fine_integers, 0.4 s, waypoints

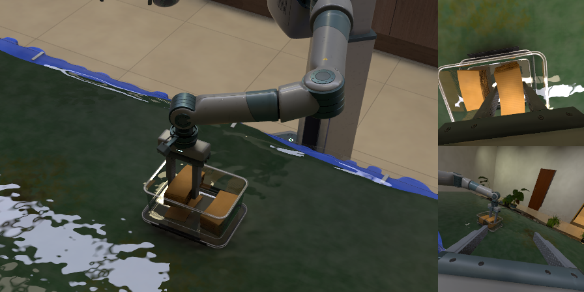R 616 8 1100, 24 93 -29, 97 -23 7, 128. L 582 547 816, -1 0 -100, 74 -68 -1, 58. Camera 968 1912 2137, -25 -73 -64, -95 29 5
61609,791,110047,-15986,-13332,-12637,12800,58212,54729,81607,-28736,-12622,133,5843

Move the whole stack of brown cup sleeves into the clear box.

61611,774,110043,-15979,-13324,-12651,12800,58145,54640,77245,-28839,-12465,46,4888
